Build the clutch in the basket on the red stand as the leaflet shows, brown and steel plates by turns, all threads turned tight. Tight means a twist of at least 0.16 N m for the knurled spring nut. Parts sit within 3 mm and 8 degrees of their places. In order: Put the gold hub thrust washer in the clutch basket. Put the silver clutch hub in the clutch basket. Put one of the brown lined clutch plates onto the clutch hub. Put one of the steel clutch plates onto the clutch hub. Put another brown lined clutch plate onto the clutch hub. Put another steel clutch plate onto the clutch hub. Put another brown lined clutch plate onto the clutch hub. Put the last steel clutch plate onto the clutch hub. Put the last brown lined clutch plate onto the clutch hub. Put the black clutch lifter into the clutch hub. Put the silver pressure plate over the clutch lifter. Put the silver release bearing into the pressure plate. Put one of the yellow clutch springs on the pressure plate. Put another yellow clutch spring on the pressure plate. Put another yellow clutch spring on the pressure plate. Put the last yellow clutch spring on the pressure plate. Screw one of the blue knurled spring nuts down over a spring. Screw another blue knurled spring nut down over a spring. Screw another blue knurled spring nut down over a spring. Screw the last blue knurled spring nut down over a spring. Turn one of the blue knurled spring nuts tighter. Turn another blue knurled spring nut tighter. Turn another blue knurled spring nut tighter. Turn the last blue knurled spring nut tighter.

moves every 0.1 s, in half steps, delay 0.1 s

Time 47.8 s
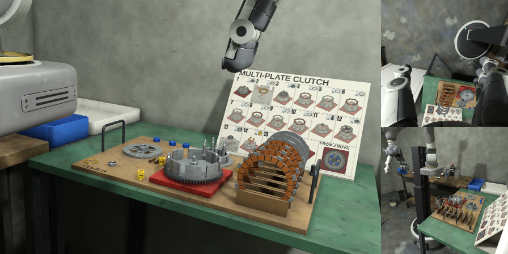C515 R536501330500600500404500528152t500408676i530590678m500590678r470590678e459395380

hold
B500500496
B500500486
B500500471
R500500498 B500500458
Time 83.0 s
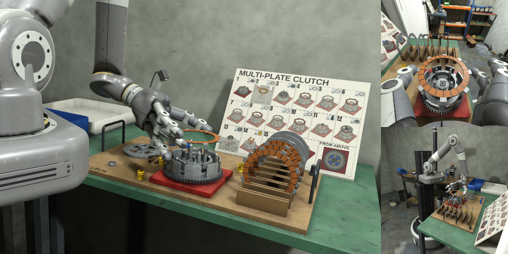C515 R507556454584537461458500409129t500422676i530605670m500574678r470610669e457441440

hold
R502514502500500498500
R502528502498500498500
R500544502498500498500
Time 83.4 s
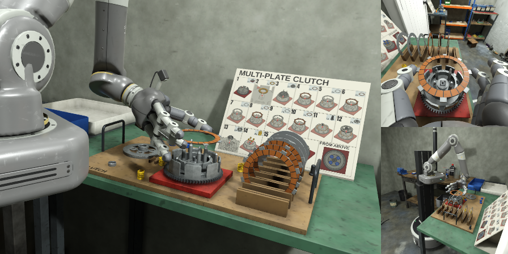C515 R507557454584537461458500409129t500422676i530605670m500574678r470610669e458442441

R500554500e516546536
R500550500
R502540500
R500530498
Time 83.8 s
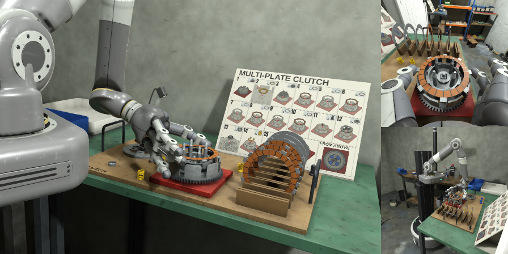C515 R507568454585536461458500409129t500422676i530605671m500574678r470610669e460451448

R500522498
R500512500
hold
hold
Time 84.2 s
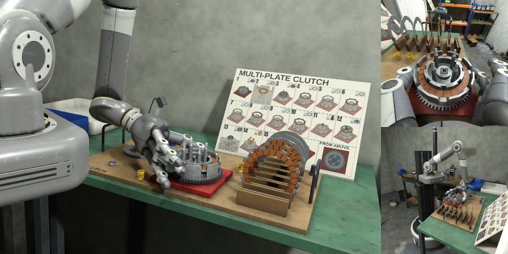C515 R507573454585536461458500409129t500422676i530605670m500574678r470610669e461455451

R500498500t500503501m500495501r500503498
Rt500501500m500498500r500501499
R500498500t500499500m500501500r500501500
Rt500498500m500502500
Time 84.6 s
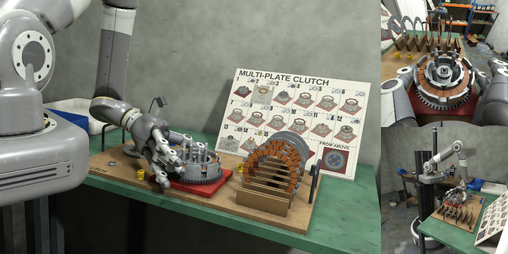C515 R507573454585536461458500409130t500421676i530605670m500574678r470611668e461455450

Rt500496500m500503500r500499501
R500496500t500495500m500504500r500499501
R500486500i500510494m500506500r500507495
R500470500i500514491r500510492
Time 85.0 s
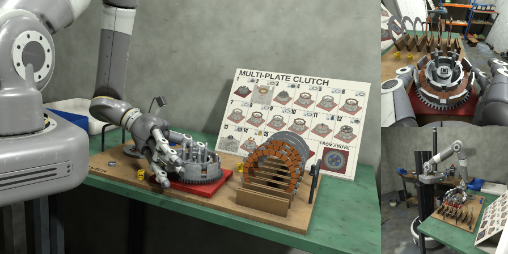C515 R507572454585536461458500409137t500418676i530605670m500578678r470610669e461454450

R502442500502502500500i500515490r500510492
R504416499508504497500i500510493r500509493
R510398500523512492500i500507495r500509492e492422426
R519390503543524489500i500504497r500505496e498420413
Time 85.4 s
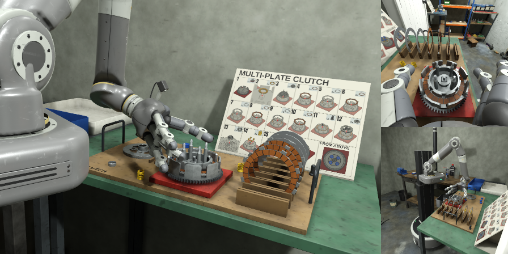C515 R508557455584537461456505410144t500415676i530622660m500583678r470619662e458440438

R531388503562538482500r500504496e496426410
R537392506575548476500i500501499e492438414
R540414508578554471500e497458432
R542436508578556471500
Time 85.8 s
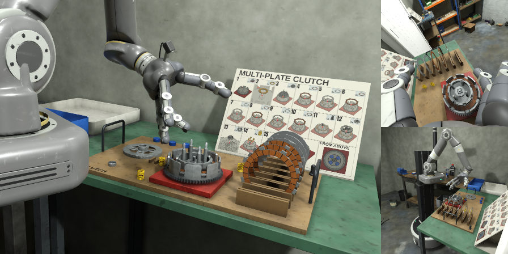C515 R515534456578546457437552442144t500415676i530624657m500583678r470624657e457426420

R542464508578558469500
R542486508576562468500
R542496508572566468500
R542498508570566469500
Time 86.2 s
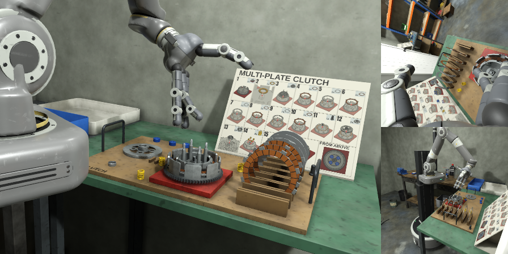C515 R524527457568556453443581513144t500415676i530625657m500583678r470625657e460425416

R541500506568568467500
R541498506565572465500
R542498508563574466500
R542500508559574464500e531512501
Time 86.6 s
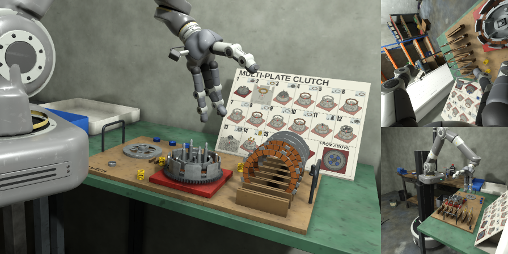C515 R533527458557565450488567573144t500415676i530625657m500583678r470625657e465427416

R541498506557578465500
R543498505553580465500
R541502506549582464500
R541510506547582462500
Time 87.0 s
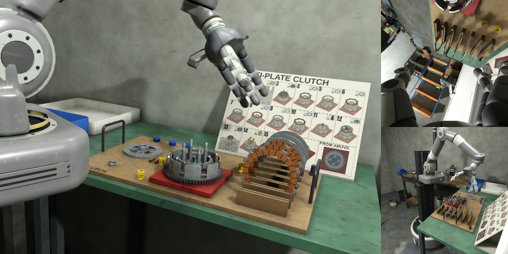C515 R540527460546572449543532584144t500415676i530625657m500583678r470625657e471430417

R542530508545584463500
R541552506541586463500
R544572507537588464500
R541582506535586464500e555554526
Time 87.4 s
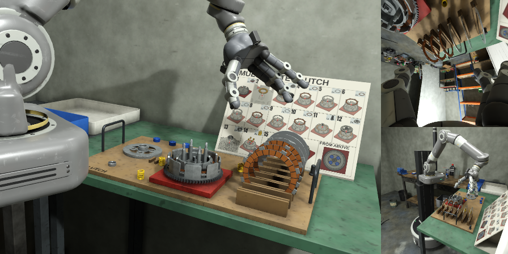C515 R550536461531579447593485533144t500415676i530625657m500583678r470625657e481440424

R537584504529582465500e552556522
R533578503524572470500
R525560504517552477500
R514538502510532486500
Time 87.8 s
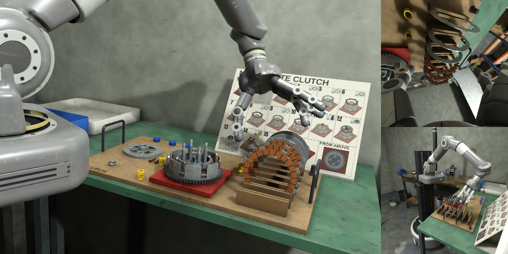C515 R557552462521583448590463477144t500415676i530625657m500583678r470625657e489450429

R504516499505514493500
R502504500
hold
hold
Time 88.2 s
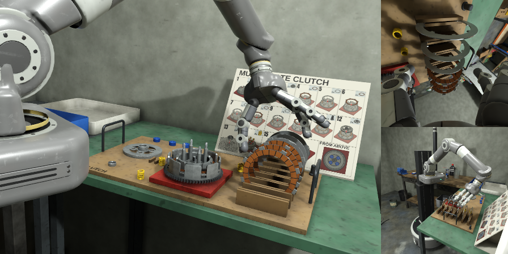C515 R559557463518584449582458461144t500415676i530625657m500583678r470625657e492453430

hold
hold
R504498497503500508500t500505500m500495500
R509498494506500515500m500494500
R515498490512498524500t500505500
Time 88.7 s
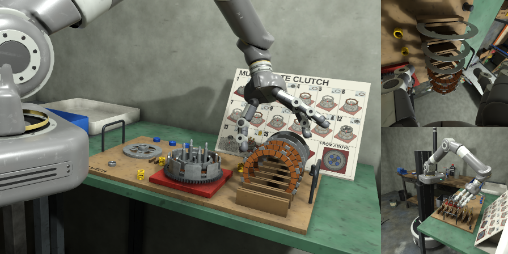C515 R559557463517585449584461462142t500416676i530625657m500582678r470625657e492453429

R516502487513498528500t500503500m500496500
R517518489509500521500t500502500
R513538494506500511500t500502500
R510546496t500500501i500499501m500495501r500499501
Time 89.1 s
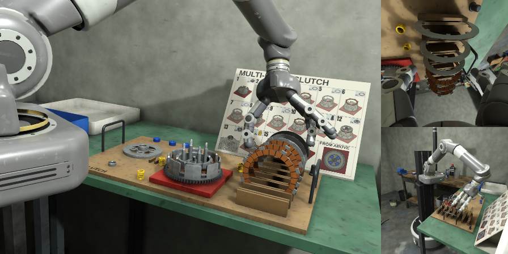C515 R563559460501590457589480460130t500422676i530625657m500575678r470625657e500458425

R507542495t500503501i500495504m500493501r500494505
R505532495t500501500i500499500m500498500r500500501
R504520497i500501499m500503500r500501499
R502508500
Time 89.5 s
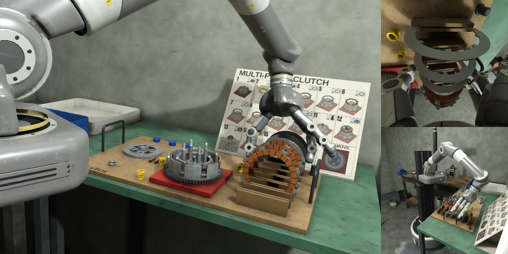C515 R564567459500590457590481460124t500423676i530621660m500570679r470621659e502461426

hold
hold
Rt500504500m500497500
Rt500505500m500491500
Rt500505500m500497500
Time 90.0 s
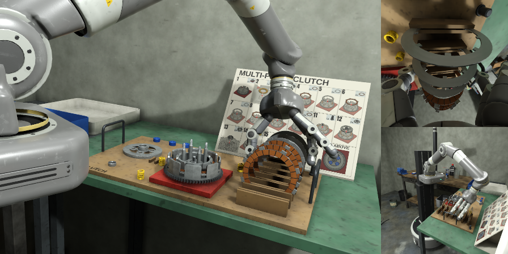C515 R565568459501590457590481460125t500425676i530625657m500573679r470624657e503462426

Rm500497500
Rt500499500m500501500
Rt500500501i500498502m500495500r500498502
R500498500t500501501i500493506m500493501r500494505
R500486500t500503500m500493500r500493506
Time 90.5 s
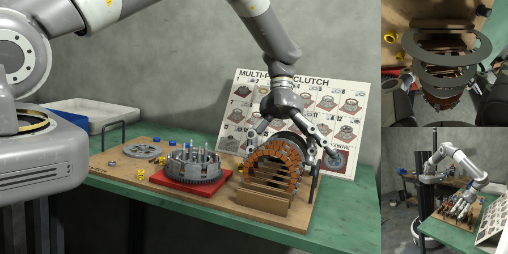C515 R565568459501590457590481460118t500426676i530624658m500568679r470624658e503462426

R500472500t500505500i500493506m500494500r500492506
R500460500i500493505r500492506
R500452500t500506500r500492506
R500448500i500497502m500494500r500493505e494480489
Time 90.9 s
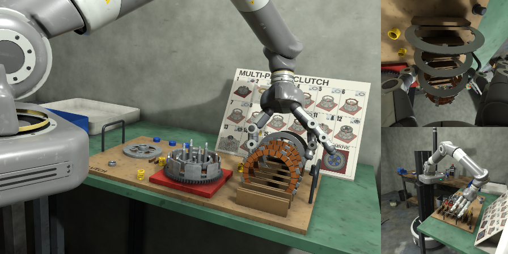C515 R565562459501591458590481460116t500427676i530615665m500566678r470614665e501458425

R498442500498498502500t500504501i500495503r500493505
R492422499497484507500
R482408499494468513500i500495503m500493501r500496502
R469408499487450522500i500495503
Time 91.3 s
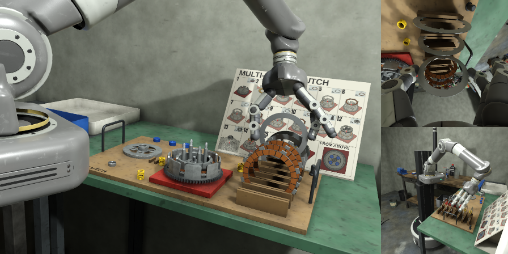C515 R564549459501590457592482465116t500427676i530610668m500566678r470607670e498453423

R463424498482434529500
R457452499479426536500
R453478499478422538500
R455494497476424540500
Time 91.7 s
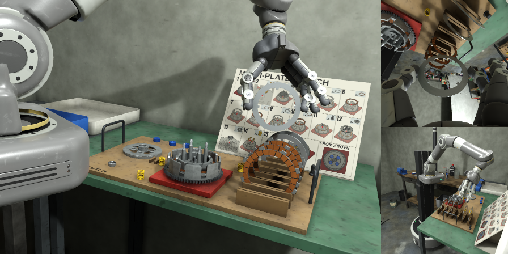C515 R556533459505586449599501512116t500427676i530606671m500566678r470605671e491446423

R455500497475426545500
R455502497475428546500e485498510
R455502499473428547500e485496508
R455500499471430549500
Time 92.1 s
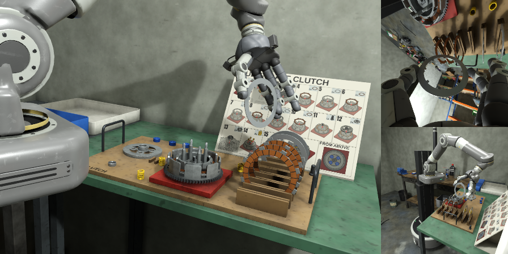C515 R546532458511578439571536560116t500427676i530605671m500566678r470605671e486444424

R453500499472434551500
R455502497470436553500
R455502497468436556500
R455502497466440556500
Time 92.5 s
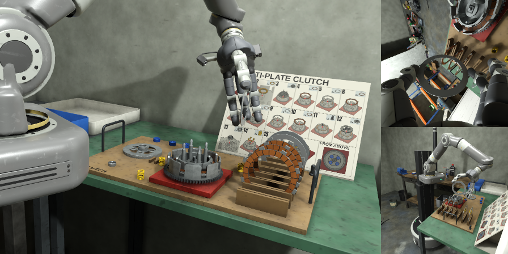C515 R537532458517570430514568572116t500427676i530605671m500566678r470605671e482443427

R455502499467442558500
R455502499465444560500
R455502497463446561500
R455508497463448563500e485510521
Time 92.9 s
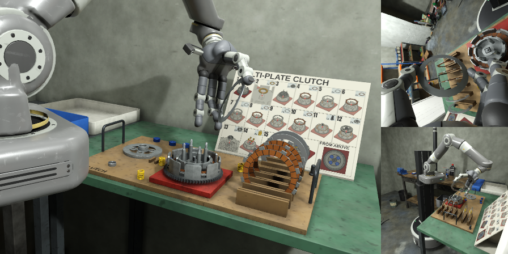C515 R526532457523558422446575539116t500427676i530605671m500566678r470605671e475443433

R455520497461450563500
R457544497460452565500
R457568499460456565500
R459582498463462561500
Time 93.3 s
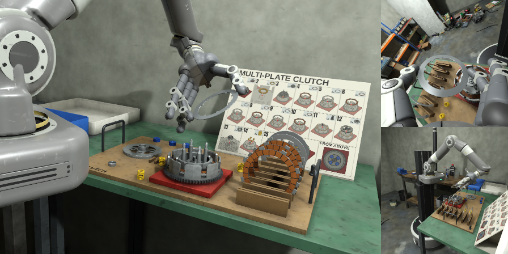C515 R517537456528548417412548498116t500427676i530605671m500566678r470605671e473446438

R463584496466468554500
R473566496476478540500e507548533
R484542499486488525500e509532519
R494518499494494511500
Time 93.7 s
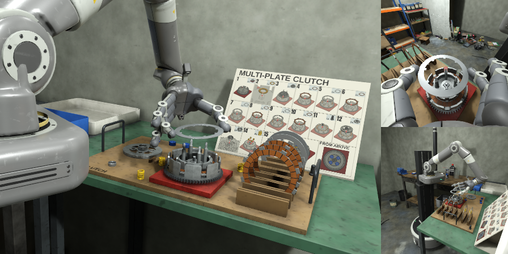C515 R509554456532538413405506468116t500427676i530605671m500566678r470605671e474458447

R498506498499498504500
hold
hold
hold
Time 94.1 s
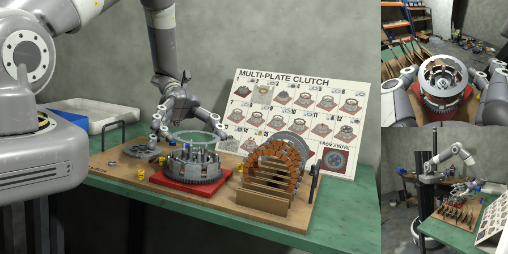C515 R508557455532537413406500465116t500427676i530605671m500566678r470605671e474460448

hold
R500508500502498502500
R498522500
R500536500500498502500
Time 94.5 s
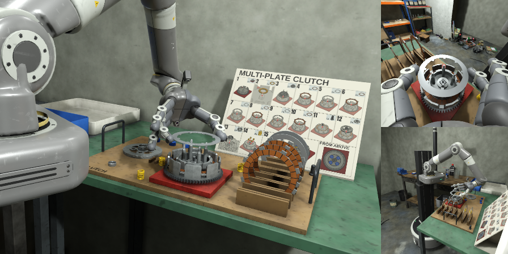C515 R508558456533538414406500465116t500427676i530605671m500566678r470605671e475460448

R500544500
R500538500
R500524500
R500510500
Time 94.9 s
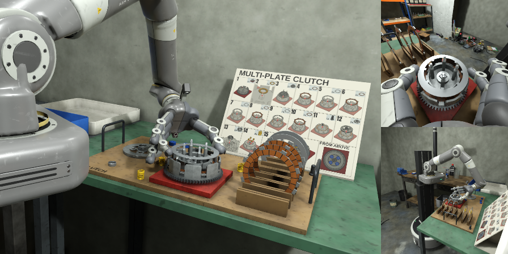C515 R508566456533538414407499464116t500427676i530605671m500566678r470605671e476466451

hold
hold
Rt500502500m500497500
Rt500501500m500500501
Rt500498500m500502500
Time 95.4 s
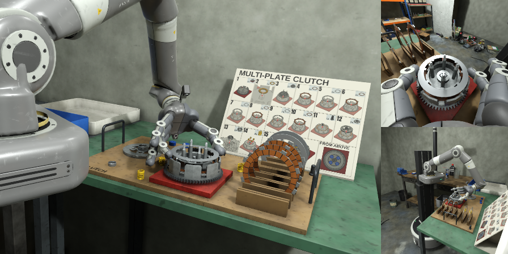C515 R508567456533538414407499464116t500427676i530605671m500566678r470605671e477466451

R500498500t500497500m500503500
Rt500496500m500503500
R500498500t500492500i500505497m500509500r500506497
R502488500t500490500i500512492m500513500r500512492
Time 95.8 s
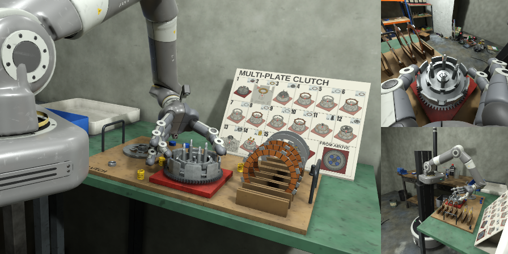C515 R508567456533538414407499464121t500425676i530605671m500569678r470605671e477466451

R502470500501502496500t500493500i500515490r500514490
R505442495510508484500i500513490r500512491e496454474
R511418492518514471500i500508493r500509493e495434458
R522398486529526451500i500505496e489420445
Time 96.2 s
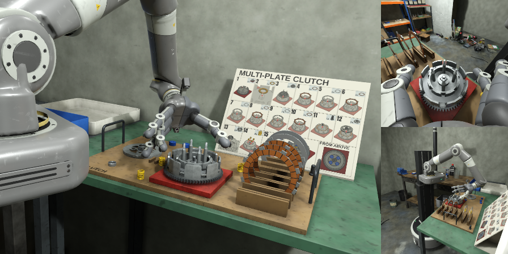C515 R509557455533540414406508468143t500416676i530620661m500582678r470620661e475457445

R528390483538536435500r500503498e486416435
R529394481541544429500e485422431
R531406479543548426500e484434436
R533432481543550426500e489450445
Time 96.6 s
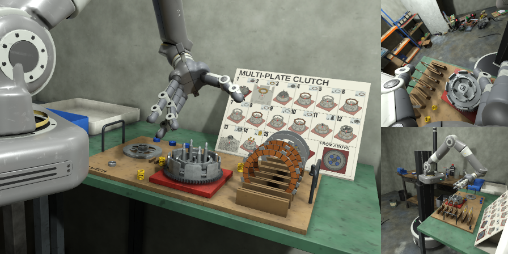C515 R515535451531549419418558504143t500416676i530624657m500582678r470624658e472439430

R531456481541552429500r500502498e497466454
R529478481540554431500e502476463
R529492481538554433500i500500499e505482469
R529500481538554435500e507484470
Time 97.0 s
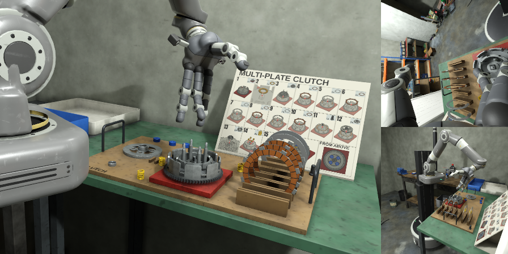C515 R522526447528559424470581551143t500416676i530624657m500582678r470623659e472433421

R531500481539556437500i500501499
R531498481539560439500
R529498481539562441500
R531500481537566441500
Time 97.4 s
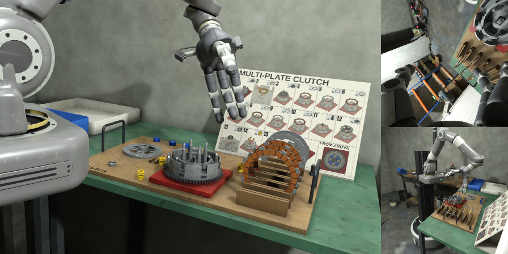C515 R528526444527566430526565571143t500416676i530625656m500582678r470623659e473430416

R531504481537568441500
R531514481538568443500e492490485
R529534479536568446500e481494505
R529552481534570448500e474502524
